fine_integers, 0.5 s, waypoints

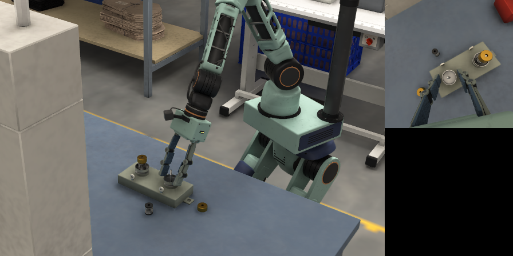R 562 127 69, 43 4 -90, 10 -100 0, 52. Base. Camera 1388 1325 1068, -52 -69 -50, -81 58 3
56157,12702,6858,-30378,-1446,-6899,5173,0,0,0

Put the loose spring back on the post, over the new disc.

57094,13108,11409,-30363,-1511,-6914,5177,-5,0,0
